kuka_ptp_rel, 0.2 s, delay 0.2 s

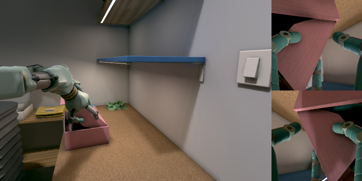R joints 97 40 -97 112 -114 51 110, 551 -40 153, 39 58 -72, -73 67 14, 63, tips 0 -39 146, 34 20 147, -34 19 147. L joints 81 75 -76 123 -114 61 97, 502 277 151, 54 -43 -72, 49 86 -14, 63, tips 0 39 147, 34 -20 146, -34 -20 147. Torso joints 264. Base. Camera 584 -784 385, 23 96 -17, 97 -23 1

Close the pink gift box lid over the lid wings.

R: PTP_REL {A1 -0.22, A2 0.06, A3 -0.18, A4 0.65, A5 -0.96, A6 0.20, A7 0.69}
R: GRIP(64.2)
R: SET_thumb({thumb_x 0.0, thumb_y -1.5, thumb_z -0.1})
R: SET_index({index_x 1.1, index_y -0.1, index_z -1.0})
L: PTP_REL {A1 -0.49, A2 0.23, A3 -0.14, A4 0.49, A5 -0.63, A6 -0.20, A7 0.56}
L: GRIP(64.5)
